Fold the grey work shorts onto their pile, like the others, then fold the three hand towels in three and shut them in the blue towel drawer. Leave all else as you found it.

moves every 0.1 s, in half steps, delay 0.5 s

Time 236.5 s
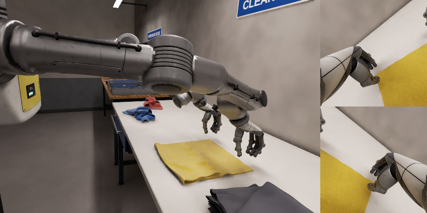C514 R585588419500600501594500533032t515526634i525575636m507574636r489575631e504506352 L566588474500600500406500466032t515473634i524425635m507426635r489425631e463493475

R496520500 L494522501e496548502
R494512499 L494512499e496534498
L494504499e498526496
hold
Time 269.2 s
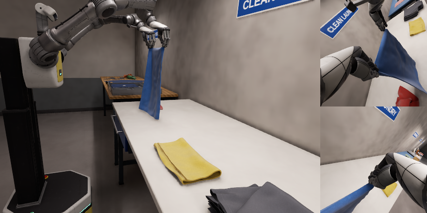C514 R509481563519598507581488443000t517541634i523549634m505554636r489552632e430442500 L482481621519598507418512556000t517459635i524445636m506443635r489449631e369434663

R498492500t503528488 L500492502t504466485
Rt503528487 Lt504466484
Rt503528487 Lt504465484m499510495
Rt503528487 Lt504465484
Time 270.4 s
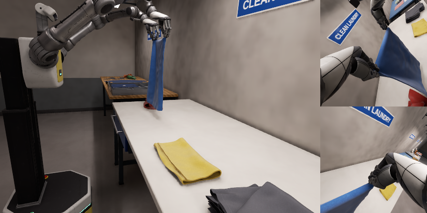C514 R510468563524597509580485441000t517541634i523549634m505554636r489552632e427438502 L489468623525597508421515559000t517459636i526446636m506442635r489449631e374436660

Rt503528487 Lt504465484
Rt503528487 Lt504465484
Rt503528487 Lt504465484
Rt503528487 Lt504465484
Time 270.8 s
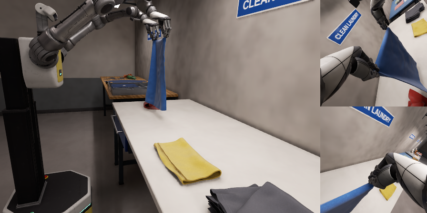C514 R510468563524597509580485441000t517541634i523549634m505554636r489552632e427438502 L489468623525597508421515559000t517459636i526446636m506442635r489449631e374436659

Rt503528487 Lt504465484
Rt503528487 Lt504465484
Rt503528487 Lt504465484
Rt503528487 Lt504465484
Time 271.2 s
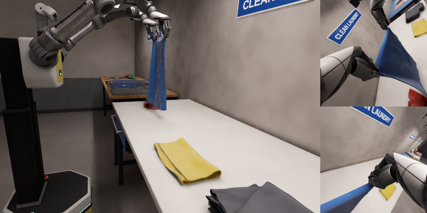C514 R510468563524597509580485441000t517541634i523549634m505554636r489552632e427438502 L489468623525597508421515559000t517459635i526446636m506442635r489449631e374436659

Rt503528487 Lt504465484
Rt503528487 Lt504465484
Rt503528487 Lt504465484
Rt503528487 Lt504465484
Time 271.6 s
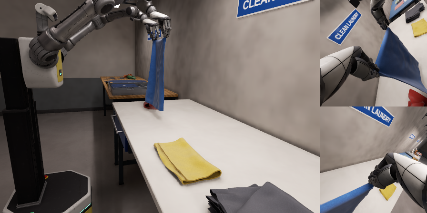C514 R510468563524597509580485441000t517541634i523549634m505554636r489552632e427438502 L489468623525597508421515559000t517459635i526446636m506442635r489449631e374436659

Rt503528487 Lt504465484
Rt503528487 Lt504465484
Rt503528487 Lt504465484
Rt503528487 Lt504465484
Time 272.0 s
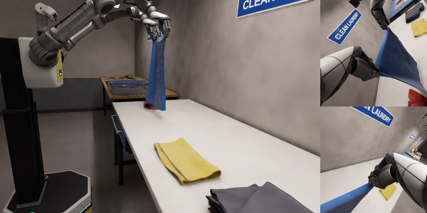C514 R510468563524597509580485441000t517541634i523549634m505554636r489552632e427438502 L489468623525597508421515559000t517459635i526446636m506442635r489449631e374436659

Rt503528487 Lt504465484
Rt503528487 Lt504465484
Rt503528487 Lt504465484
Rt503528487 Lt504465484
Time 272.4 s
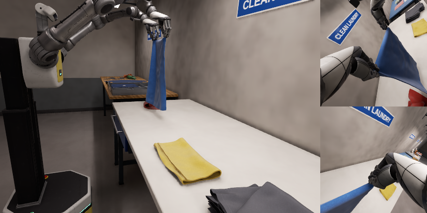C514 R510468563524597509580485441000t517541634i523549634m505554636r489552632e427438502 L489468623525597508421515559000t517459635i526446636m506442635r489449631e374436659

Rt503528487 Lt504465484
Rt503528487 Lt504465484
Rt503528487 Lt504465484
Rt503528487 Lt504465484
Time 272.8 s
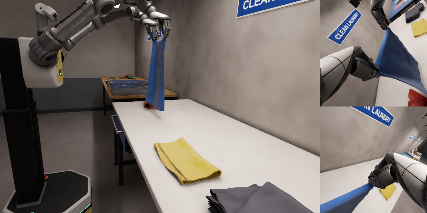C514 R510468563524597509580485441000t517541634i523549634m505554636r489552632e427438502 L489468623525597508421515559000t517459635i526446636m506442635r489449631e374436659

Rt503528487 Lt504465484
Rt503528487 Lt504465484 B502495500
Rt503528487 Lt504465484 B507485500
Rt503528487 Lt504465484 B512474500
